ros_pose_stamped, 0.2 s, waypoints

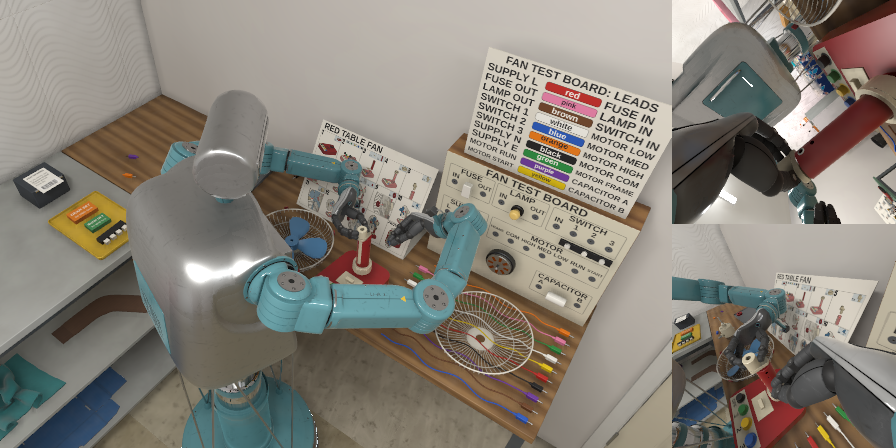R 467 -87 221, -74 25 -63, 49 83 -25, 0, tips 15 41 124, 21 51 126, 4 50 125. L 417 -1 204, 2 -100 -3, 100 2 0, 22, tips 14 -28 124, 21 -64 125, 3 -65 125. Base. Camera -235 -810 1281, 41 57 -71, 83 -56 2
right_pose: {position: {x: 0.4669, y: -0.0872, z: 0.2213}, orientation: {x: -0.289, y: -0.854, z: 0.000, w: 0.433}}
right_gripper: {position: 0.0000}
right_thumb: {thumb_x: 0.0145, thumb_y: 0.0411, thumb_z: 0.1240}
right_index: {index_x: 0.0215, index_y: 0.0508, index_z: 0.1255}
right_middle: {middle_x: 0.0039, middle_y: 0.0495, middle_z: 0.1246}
left_pose: {position: {x: 0.4173, y: -0.0012, z: 0.2043}, orientation: {x: 0.501, y: 0.514, z: -0.488, w: 0.496}}
left_gripper: {position: 0.0215}
left_thumb: {thumb_x: 0.0143, thumb_y: -0.0279, thumb_z: 0.1239}
left_index: {index_x: 0.0210, index_y: -0.0640, index_z: 0.1248}
left_middle: {middle_x: 0.0035, middle_y: -0.0648, middle_z: 0.1250}
base: {forward: 0.0000, left: 0.0000, turn_left: 0.000}

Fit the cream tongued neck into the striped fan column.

right_pose: {position: {x: 0.4672, y: -0.0871, z: 0.2210}, orientation: {x: -0.289, y: -0.854, z: 0.000, w: 0.433}}
right_thumb: {thumb_x: 0.0156, thumb_y: 0.0439, thumb_z: 0.1236}
right_index: {index_x: 0.0211, index_y: 0.0484, index_z: 0.1247}
right_middle: {middle_x: 0.0039, middle_y: 0.0496, middle_z: 0.1240}
left_pose: {position: {x: 0.4173, y: -0.0012, z: 0.1992}, orientation: {x: 0.501, y: 0.515, z: -0.488, w: 0.495}}
left_gripper: {position: 0.0067}
left_thumb: {thumb_x: 0.0165, thumb_y: -0.0468, thumb_z: 0.1179}
left_index: {index_x: 0.0201, index_y: -0.0531, index_z: 0.1218}
left_middle: {middle_x: 0.0039, middle_y: -0.0568, middle_z: 0.1218}
base: {forward: 0.0000, left: -0.0001, turn_left: 0.000}
